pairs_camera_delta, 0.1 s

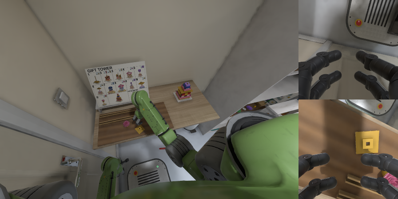R -46 144 727, 1 60 80, -77 52 -38, 41, tips 19 -33 135, 18 25 130, -18 25 130, -18 -25 130. L -225 525 770, 0 60 80, 43 73 -54, 21, tips 18 18 146, 18 -18 147, -18 -18 147, -18 18 147. Base. Head -14 53. Camera 1622, 0 -60 -80

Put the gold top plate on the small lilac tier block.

R: position x=-32 y=+29 z=+3 rotation rx=+0.0 ry=-1.4 rz=-1.2 grip=-2 thumb thumb_x=+0 thumb_y=+4 thumb_z=-4 index index_x=+0 index_y=+1 index_z=+0 middle middle_x=+0 middle_y=+0 middle_z=+0 ring ring_x=+0 ring_y=-1 ring_z=+0 | L: position x=+0 y=+0 z=+0 grip=+1 thumb thumb_x=+0 thumb_y=+0 thumb_z=+0 index index_x=+0 index_y=+0 index_z=+0 middle middle_x=+0 middle_y=+0 middle_z=+0 ring ring_x=+0 ring_y=+0 ring_z=+0 | base forward=+0 left=+0 turn_left=+0.0
